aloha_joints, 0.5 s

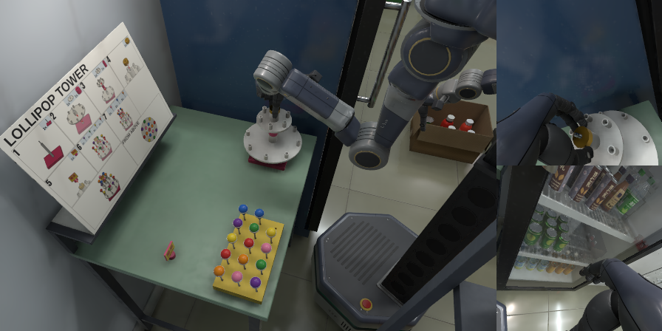R joints -12 -54 1 110 -17 -21 26, 201 -199 810, 0 0 -100, 100 0 0, 96, tips 15 -12 123, 21 106 124, 4 106 125, -13 107 122, -28 104 102. L joints 9 13 19 107 31 -103 -59, 420 250 984, -1 0 -100, -73 68 1, 28, tips 15 -23 125, 24 -65 125, 6 -66 126, -9 -41 58, -22 -40 52. Torso joints 707. Base. Camera -102 799 1652, 48 -41 -78, -66 -75 -1
[0.156, 0.224, 0.330, 1.859, 0.544, -1.804, -1.028, 0.29, 0.015, -0.023, 0.125, 0.024, -0.065, 0.125, 0.006, -0.066, 0.126, -0.009, -0.041, 0.058, -0.022, -0.040, 0.052, -0.216, -0.942, 0.021, 1.926, -0.302, -0.367, 0.452, 1.00, 0.015, -0.012, 0.123, 0.021, 0.106, 0.124, 0.004, 0.106, 0.125, -0.013, 0.107, 0.122, -0.028, 0.104, 0.102, 0.707, 0.000, 0.000, 0.000]

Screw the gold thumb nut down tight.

[-0.081, -0.009, 0.184, 2.089, -0.112, -1.452, 0.164, 0.38, 0.015, -0.021, 0.125, 0.024, -0.073, 0.125, 0.006, -0.072, 0.126, -0.010, -0.040, 0.063, -0.021, -0.039, 0.055, -0.217, -0.942, 0.021, 1.926, -0.302, -0.368, 0.452, 1.00, 0.015, -0.012, 0.123, 0.021, 0.106, 0.124, 0.004, 0.106, 0.125, -0.013, 0.107, 0.122, -0.028, 0.104, 0.102, 0.707, 0.000, 0.000, 0.000]
